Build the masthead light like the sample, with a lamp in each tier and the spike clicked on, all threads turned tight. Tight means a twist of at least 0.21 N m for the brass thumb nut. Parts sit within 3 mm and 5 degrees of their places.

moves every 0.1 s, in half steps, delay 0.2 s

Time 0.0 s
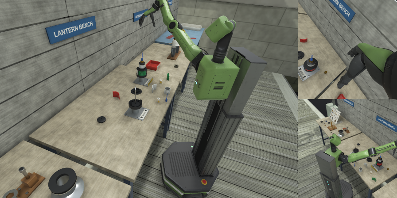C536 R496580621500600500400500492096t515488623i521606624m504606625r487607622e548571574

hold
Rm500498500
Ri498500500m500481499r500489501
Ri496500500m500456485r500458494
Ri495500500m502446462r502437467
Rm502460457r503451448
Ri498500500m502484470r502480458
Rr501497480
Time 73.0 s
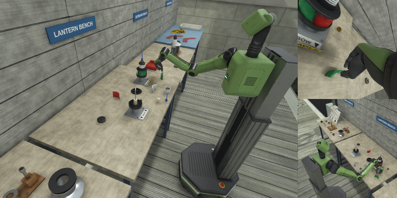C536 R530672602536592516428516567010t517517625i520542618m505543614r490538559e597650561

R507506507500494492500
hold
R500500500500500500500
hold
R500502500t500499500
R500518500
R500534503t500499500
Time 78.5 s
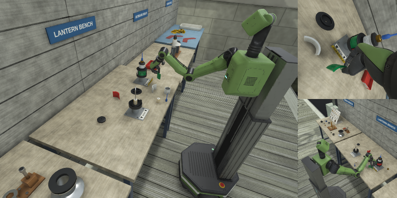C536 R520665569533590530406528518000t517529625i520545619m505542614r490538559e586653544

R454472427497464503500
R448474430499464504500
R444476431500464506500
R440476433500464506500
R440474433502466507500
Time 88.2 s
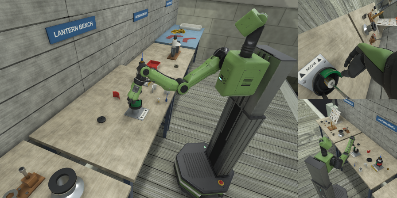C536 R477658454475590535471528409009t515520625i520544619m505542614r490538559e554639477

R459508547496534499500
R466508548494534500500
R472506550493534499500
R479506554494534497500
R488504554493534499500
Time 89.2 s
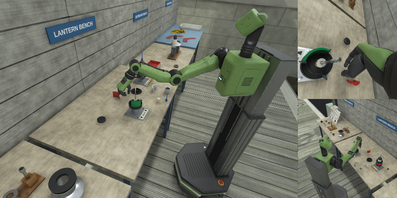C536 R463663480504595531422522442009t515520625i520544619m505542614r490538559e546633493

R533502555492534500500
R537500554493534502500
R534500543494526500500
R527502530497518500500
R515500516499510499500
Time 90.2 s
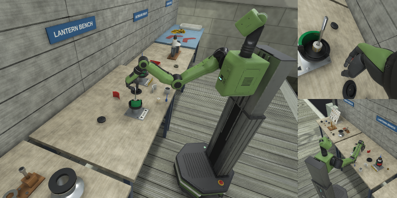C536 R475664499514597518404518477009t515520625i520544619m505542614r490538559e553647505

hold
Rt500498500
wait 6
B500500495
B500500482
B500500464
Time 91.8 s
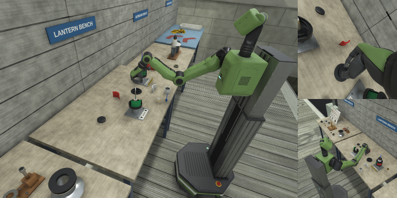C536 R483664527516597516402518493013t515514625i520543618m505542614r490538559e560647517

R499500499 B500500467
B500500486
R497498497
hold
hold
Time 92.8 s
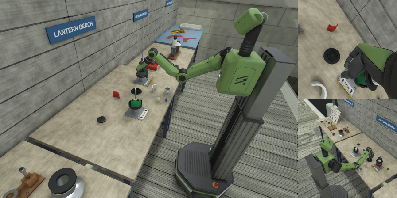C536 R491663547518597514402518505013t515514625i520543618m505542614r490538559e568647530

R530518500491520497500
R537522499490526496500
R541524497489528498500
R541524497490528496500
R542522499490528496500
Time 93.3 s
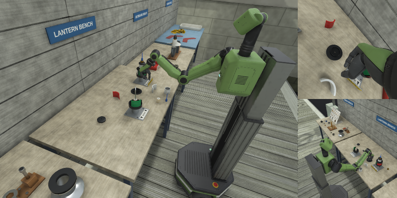C536 R498668546522598503404520521010t515518624i520543618m505542614r490538559e572652530

R540520499490528496500
R532518497493522496500
R524512498494516497500
R513506498
hold
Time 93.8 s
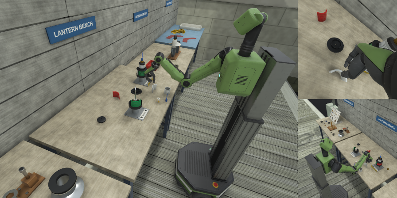C536 R509673545523597490412525541010t515518624i520543618m505542614r490538559e579659531

hold
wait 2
R499518501
R499536501
R501542501
R501534499
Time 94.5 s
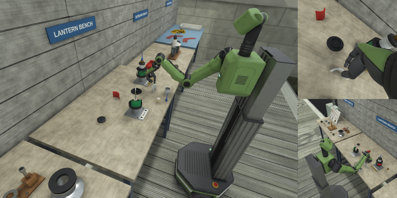C536 R509675545523597489413526542010t515518624i520543618m505542614r490538559e581660531

R504526498
R504516498
hold
hold
hold
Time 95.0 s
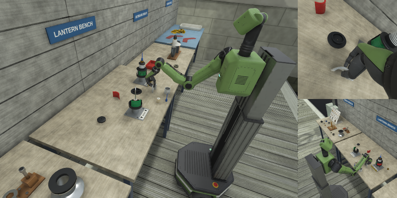C536 R510683545523597489413526542010t515518624i520543618m505542614r490538559e584664530

Rt499501501
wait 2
Rt499503501
Rt500503500
Rt500504500
Rt501505500
hold
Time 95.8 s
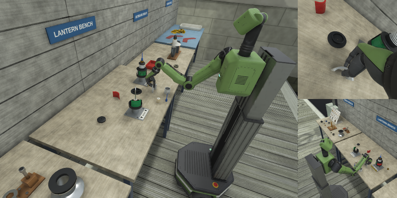C536 R510684545523597489413526542007t514521626i520543618m505542614r490538559e584664530

Rt501505500
Rt501505500
Rt501506500
Rt500507499
Rt500509498i500499499
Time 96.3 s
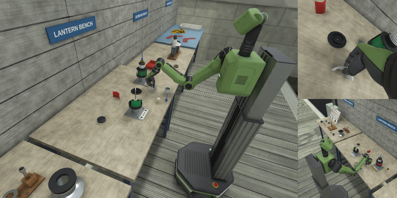C536 R510684545523597489413526542001t515527626i520544618m505543614r490538559e584664530

Rt499509498i500498499m500501499
Rt500509498i500497498
Rt500509498m500500499
Ri500498499m500498499
hold
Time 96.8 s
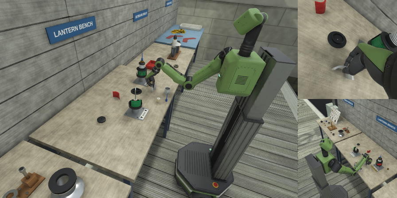C536 R510683545523597489413526542000t515530626i520545618m504544614r490538559e584664530

hold
R500488500
R497474500
R489460503
R473452508499502501500
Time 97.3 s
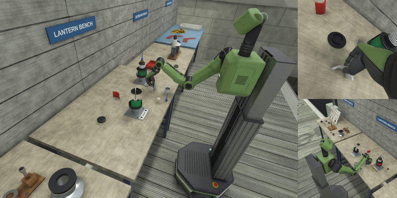C536 R510683545523597489413526542000t515530626i520545618m504544614r490538559e584664530

R450448516499506501500
R427448525497508503500
R419446528497508503500
R420442527496508504500
R427436525497510506500
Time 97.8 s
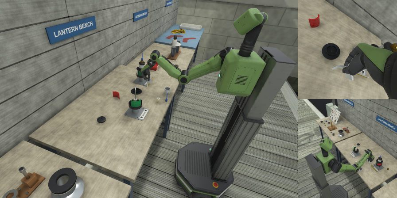C536 R497669549522597486415526545000t515530626i520545618m504544614r490538559e573652533

R433434525496510507500
R447442519496508504500
R465456514497506503500
R483476506
hold
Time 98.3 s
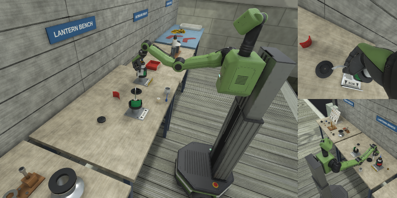C536 R480653554517597481418525551000t515530626i520545618m504544614r490538559e559628536

hold
hold
hold
R499500499
hold
hold
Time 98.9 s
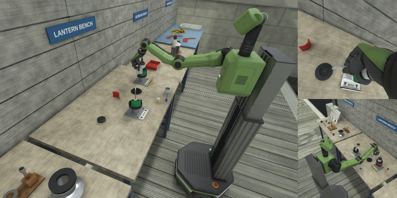C536 R479651555516597480418524552000t515530626i520545618m504544614r490538559e558624536

hold
B500500503
R500500500 B500500512
B500500526
R498500496500500500500 B500500539
B500500551
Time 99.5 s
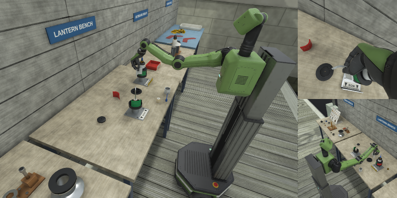C536 R477651553516597480417524550000t515530626i520545618m504544614r490538559e557624535

B500500560
R499500499 B500500567
B500500572
B500500575
R501498499 B500500575
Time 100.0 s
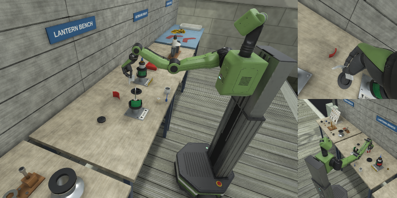C536 R465651523519597483410524536000t515530625i520545618m504544614r490538559e545624516

B500500573
B500500568
B500500561
B500500552
B500500541
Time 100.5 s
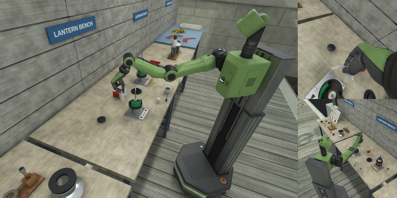C536 R457651466524597490403524507000t515530626i520545618m504544614r490538559e536624487

R500500503 B500500528
B500500515
R500498503
hold
hold
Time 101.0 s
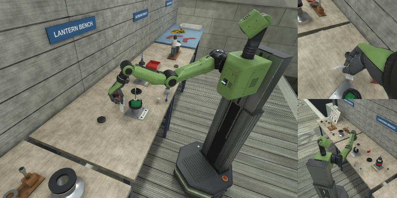C536 R458651440525597493403524494000t515530626i520545618m504544614r490538559e534624472

hold
hold
R499504521501506499500
R500508547501514499500
R504514569503520497500
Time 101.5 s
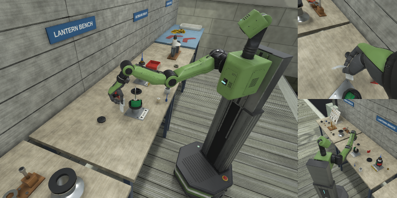C536 R458651441525597493403524494000t515530626i520545618m504544614r490538559e534624472

R507516583503524497500
R510514589506526497500
R514512590506526497500
R520512587507526498500
R528514581507526498500
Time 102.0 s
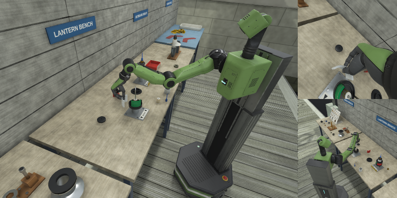C536 R460654459525596491404526513000t515530625i520545618m504544614r490538559e534632482

R536514550504518498500
R537514519503508500500
R526510502
R508504500501500499500
hold
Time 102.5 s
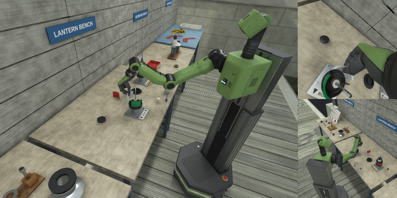C536 R467658475524597491408525531000t515530625i520545618m504544614r490538559e538642493

R499500501
hold
R504500498
R507502496501498499500
R507506496
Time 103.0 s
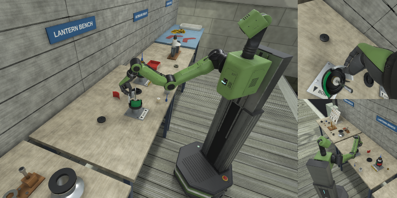C536 R468659475524597491409526531000t515530625i520545618m504544614r490538559e539643493

R507506496500498500500
R506508497500498500500
R501508499
R500508500
R500510500
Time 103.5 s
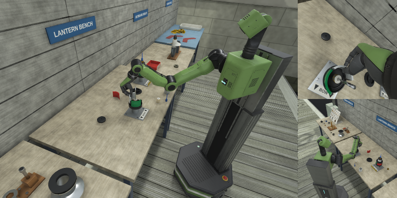C536 R470660474525597492408526530000t515530625i520545618m504544614r490538559e540645493

R500510500
R500510500500500500500
R500510500
R500510500
R500508500
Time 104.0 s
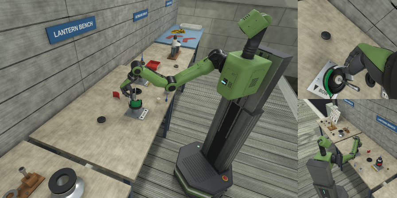C536 R470663474525597492408526530000t515530625i520545618m504544614r490538559e541646493

R501506499
hold
R500500500
Rm500498500
hold
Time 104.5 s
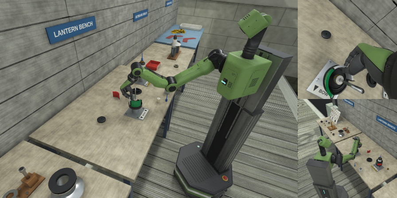C536 R470665474525597493408526530000t515530625i520545618m504544615r490538559e541647493

Rt500498500i500499500
Rt501498500i500499500
Rt502499499i500500499
Rt502499499
Rt502498499
Rt501496500i500500501
Rt499494500
Rt497494500
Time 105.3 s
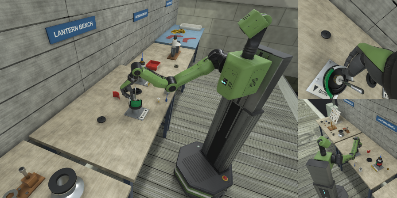C536 R470665474525597493408526530003t517526625i520545618m505543615r490538559e541647493

Rt497494500
Rt498494500
Rm500499500
Rt499497500
Rm500499499
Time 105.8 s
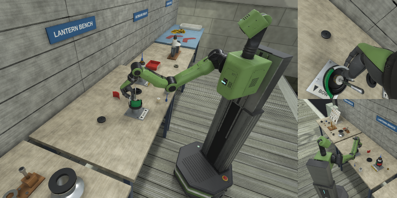C536 R470665474525597493408526530010t514519625i520545619m505543615r490538559e541647493

Rt500498500
R500494500m500499499
R500486500t501498500
R496478502m500499500
R487472505t500499500
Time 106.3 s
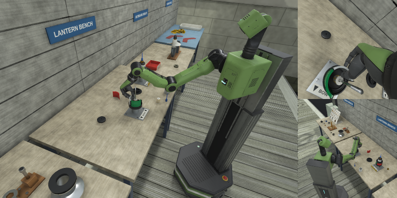C536 R470664474525596492408526530013t514515625i520545619m505542614r490538559e541646493

R473468511t499503500
R464470513t499504500
R475482509t500504500
R490494505t500504500
hold
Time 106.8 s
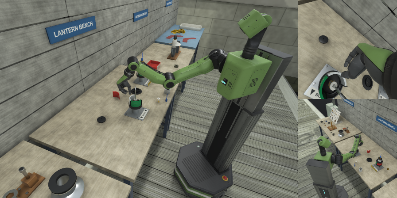C536 R464657477525596492408527530011t514517625i520545619m505541614r490538559e536639493

hold
Rt499496500i500498499m500501500
hold
hold
Rt500498500
hold
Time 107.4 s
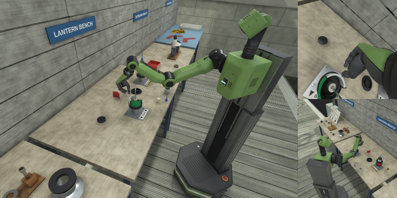C536 R463656477525596492408526530011t513517625i520544618m505542614r490538559e536638493

Rt500499500
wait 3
R495488506497508503500t500502500
R488474513495516506500
R481462520493524510500
R480456525489528512500
R477450528489532512500
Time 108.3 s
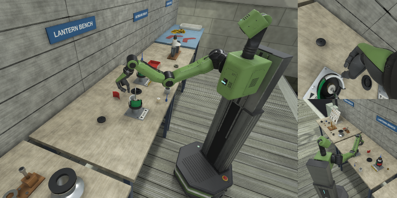C536 R462654478522597489410525535011t513516625i520543618m505542614r490538559e535636494

R477448531488532513500
R480450530488532513500
R481452532488532513500
R481458532488532513500
R480468533488530513500
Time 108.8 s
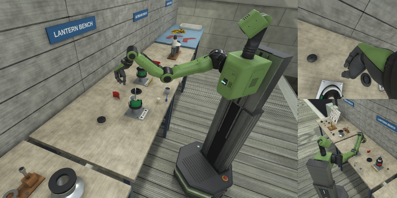C536 R456642484508597476419520555011t513517625i520543618m505542614r490538559e532630498

R480484533488530513500
R478498532488532513500
R478512532488532513500
R478526532489532515500
R479540535489532515500
